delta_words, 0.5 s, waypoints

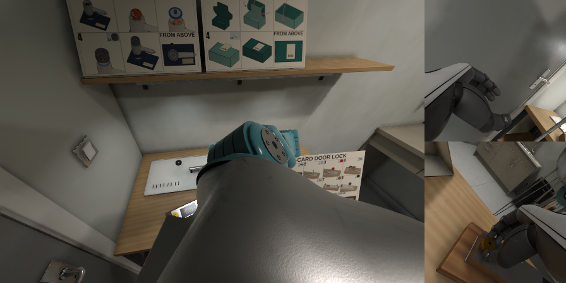R 79 645 383, 0 100 0, 37 0 -93, 19, tips 15 31 124, 24 66 125, 6 64 125. L -158 607 -320, -10 18 98, 99 1 10, 38, tips 15 -20 124, 21 -74 125, 4 -74 125. Base. Head -76 40. Camera 1557, 0 65 76, 100 0 0

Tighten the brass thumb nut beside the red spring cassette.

R right 1 away 4 cw 63 close 19t502515495i499491498m500494497 L right 0 open 1t500501500i500500500m500500500 B500500500
